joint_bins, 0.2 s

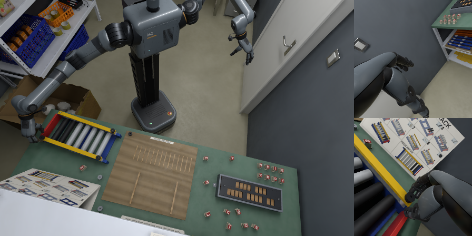R joints -29 51 49 63 72 -55 -30, 168 -835 107, 1 0 -100, 82 -57 0, 35, tips 17 23 124, 26 75 125, 6 73 125, -13 40 66. L joints 86 138 -95 128 -100 50 -139, 400 441 324, 0 0 -100, -90 -43 0, 96, tips 17 13 122, 29 -106 123, 6 -107 125, -18 -107 121. Torso joints 799. Base. Camera 854 -436 1178, -31 30 -90, 54 84 9

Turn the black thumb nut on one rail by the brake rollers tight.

141 139 125 103 132 127 116 85 128 128 128 128 128 128 128 128 128 128 128 128 128 126 128 128 127 129 130 255 128 128 128 128 128 128 128 128 128 128 128 128 128 128 128 127
